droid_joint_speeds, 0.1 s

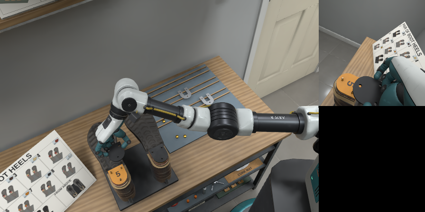R joints 91 -4 33 30 -90 -16, 712 -77 1090, -16 25 -95, 84 55 1, 31, tips 16 16 109, 15 79 111, 6 45 63, -10 43 56, -22 42 51. Torso joints 284. Base. Camera 454 348 1956, 12 -58 -81, -99 -10 -7

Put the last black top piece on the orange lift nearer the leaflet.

[-0.20, -0.01, 0.54, -0.01, -0.23, 0.13, 0.83, 0.000, 0.000, 0.000, 0.000, 0.000, 0.000, 0.000, 0.000, 0.000, 0.000, 0.000, 0.000, 0.000, 0.000, 0.000, -0.072, 0.000, 0.000, 0.00]
